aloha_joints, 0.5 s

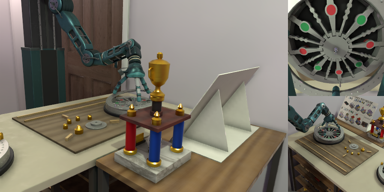R joints -11 31 83 -30 -86 -136, 585 41 83, 0 -1 -100, -79 62 0, 148, tips 0 -97 146, 87 50 144, -90 52 144. Torso joints 662. Base. Camera 1260 -828 353, -56 79 -24, 81 59 5
[-0.192, 0.535, 1.450, -0.518, -1.496, -2.379, 1.00, 0.000, -0.097, 0.146, 0.087, 0.050, 0.144, -0.090, 0.052, 0.144, 0.662, 0.000, 0.000, 0.000]

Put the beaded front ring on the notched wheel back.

[-0.192, 0.519, 1.403, -0.509, -1.437, -2.344, 1.00, 0.000, -0.098, 0.145, 0.088, 0.050, 0.144, -0.101, 0.058, 0.133, 0.662, 0.000, 0.000, 0.000]
